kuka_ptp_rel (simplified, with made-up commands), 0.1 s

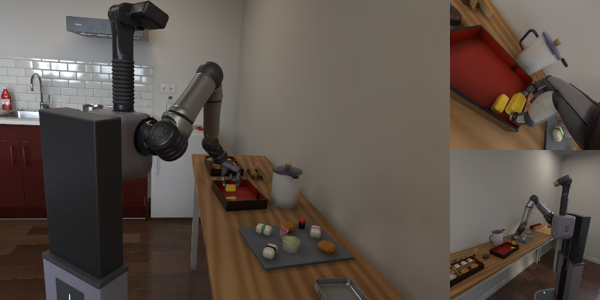R joints 139 3 10 121 85 39 -35, 459 -185 96, -1 -1 -100, 61 -79 0, 25, tips 12 13 104, 13 65 105, 5 36 58, -8 34 52. Torso joints 820. Base. Camera -648 -750 557, 85 46 -25, 49 -87 7

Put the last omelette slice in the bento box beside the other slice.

GRIP(10.6)
SET_base({forward -8.0, left -23.6, turn_left 1.95})
